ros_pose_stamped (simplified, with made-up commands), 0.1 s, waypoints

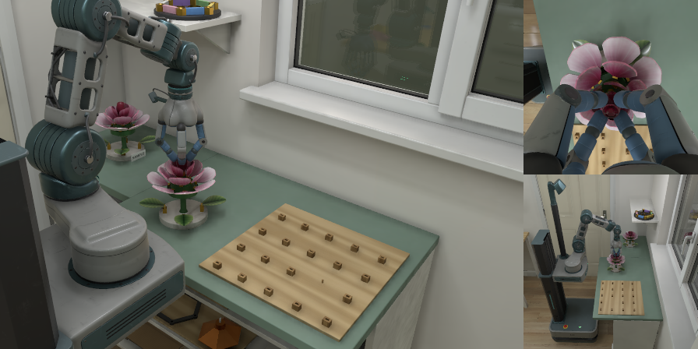R 441 189 188, -1 0 -100, 71 -71 -1, 19, tips 0 -19 157, 19 0 157, 0 19 157, -19 0 157. Base. Camera -416 -664 771, 73 51 -47, 59 -81 4
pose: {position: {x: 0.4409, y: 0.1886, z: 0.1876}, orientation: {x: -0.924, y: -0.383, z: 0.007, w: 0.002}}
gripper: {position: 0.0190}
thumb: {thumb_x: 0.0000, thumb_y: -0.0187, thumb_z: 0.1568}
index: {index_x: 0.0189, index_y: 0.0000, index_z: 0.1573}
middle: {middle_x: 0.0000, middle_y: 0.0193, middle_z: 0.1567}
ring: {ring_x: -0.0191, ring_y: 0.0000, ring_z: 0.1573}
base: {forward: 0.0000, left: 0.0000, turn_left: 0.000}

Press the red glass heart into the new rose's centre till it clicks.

pose: {position: {x: 0.4409, y: 0.1878, z: 0.1775}, orientation: {x: -0.923, y: -0.386, z: 0.004, w: 0.005}}
gripper: {position: 0.0042}
thumb: {thumb_x: 0.0000, thumb_y: -0.0102, thumb_z: 0.1525}
index: {index_x: 0.0040, index_y: 0.0000, index_z: 0.1499}
middle: {middle_x: 0.0000, middle_y: 0.0058, middle_z: 0.1497}
ring: {ring_x: -0.0042, ring_y: 0.0000, ring_z: 0.1499}
base: {forward: 0.0006, left: 0.0000, turn_left: 0.000}
